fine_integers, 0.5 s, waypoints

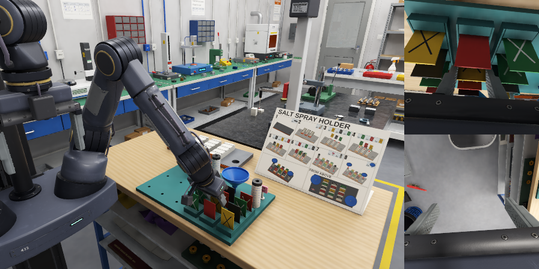R 376 -30 381, 0 0 -100, 0 100 0, 110. L 450 391 81, -1 50 -87, -100 -1 0, 44. Base. Camera 869 -176 601, -60 70 -39, 76 65 0
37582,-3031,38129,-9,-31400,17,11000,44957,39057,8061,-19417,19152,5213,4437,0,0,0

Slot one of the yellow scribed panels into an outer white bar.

37590,-3024,38125,-10,-31408,12,11000,44828,39236,11229,-19428,19143,5212,3437,-5,7,-2
